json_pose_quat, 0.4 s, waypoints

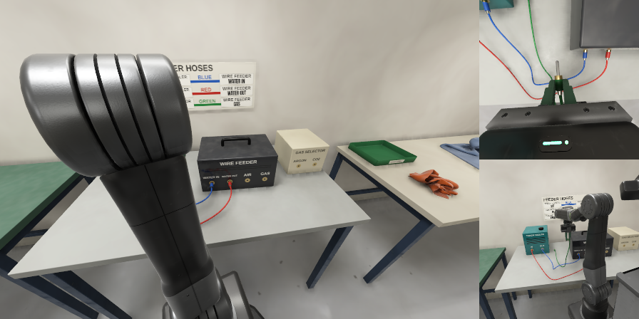R 482 -24 252, 12 -2 -99, -21 -98 0, 15. Base. Camera -88 -34 600, 77 -32 -55, -39 -92 0
{"arm": {"position": [0.482, -0.024, 0.252], "rotation": [0.005, 0.993, -0.104, 0.059], "gripper": 0.015}, "base": [0.000, 0.000, 0.000]}

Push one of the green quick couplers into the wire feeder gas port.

{"arm": {"position": [0.413, -0.107, 0.211], "rotation": [0.013, 0.986, -0.121, 0.114], "gripper": 0.000}}
